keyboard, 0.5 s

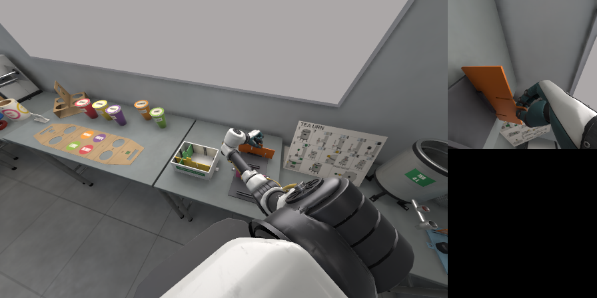R 201 643 552, 69 70 -16, 29 -7 95, 0, tips 15 40 124, 23 54 125, 6 54 126, -10 40 63, -21 39 56. Base. Head -35 50. Camera 742, 0 77 63, 100 0 0

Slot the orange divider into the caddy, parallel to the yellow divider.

> r22 ring 0 0 -4 little 0 0 -2
